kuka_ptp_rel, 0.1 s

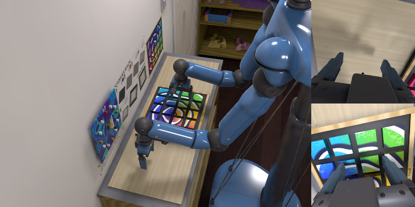R joints -17 11 103 -6 -114 104, 479 -119 74, 2 -9 -100, -100 -1 -2, 91. L joints 13 18 93 0 -111 -12, 528 315 73, 0 0 -100, 0 -100 0, 94. Torso joints 737. Base. Camera 162 1114 1299, 25 -66 -71, -95 -30 -6

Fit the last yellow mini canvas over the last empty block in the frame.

R: PTP_REL {A1 4.20, A2 0.07, A3 -0.05, A4 0.61, A5 0.32, A6 -3.93}
R: GRIP(94.0)
L: PTP_REL {A1 -0.01, A2 -0.03, A3 0.07, A4 0.00, A5 -0.03, A6 0.01}
